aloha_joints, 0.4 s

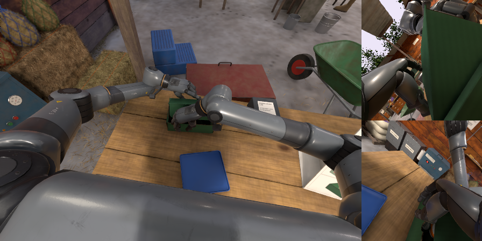R joints 43 46 -64 122 73 -54 -22, 401 43 95, -1 6 -100, -10 99 6, 20, tips 17 29 123, 25 65 125, 6 66 125, -14 66 121. L joints 52 40 -78 57 -14 63 48, 575 24 95, 8 -64 -77, 27 75 -60, 67, tips 17 9 122, 29 -105 123, 6 -43 75, -13 -40 67. Torso joints 717. Base. Head 9 59. Camera 117 10 636, 51 8 -86, 15 -99 0
[0.904, 0.700, -1.360, 0.994, -0.237, 1.106, 0.841, 0.70, 0.017, 0.009, 0.122, 0.029, -0.105, 0.123, 0.006, -0.043, 0.075, -0.013, -0.040, 0.067, 0.758, 0.805, -1.124, 2.124, 1.266, -0.938, -0.384, 0.21, 0.017, 0.029, 0.123, 0.025, 0.065, 0.125, 0.006, 0.066, 0.125, -0.014, 0.066, 0.121, 0.717, 0.000, 0.000, 0.000, 0.153, 1.030]

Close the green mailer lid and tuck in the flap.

[0.903, 0.702, -1.360, 0.998, -0.238, 1.102, 0.843, 0.62, 0.019, 0.008, 0.122, 0.027, -0.094, 0.126, 0.006, -0.043, 0.075, -0.013, -0.040, 0.067, 0.758, 0.805, -1.123, 2.122, 1.265, -0.937, -0.382, 0.22, 0.017, 0.028, 0.123, 0.025, 0.065, 0.125, 0.006, 0.066, 0.125, -0.014, 0.066, 0.121, 0.716, 0.000, 0.000, 0.000, 0.153, 1.030]
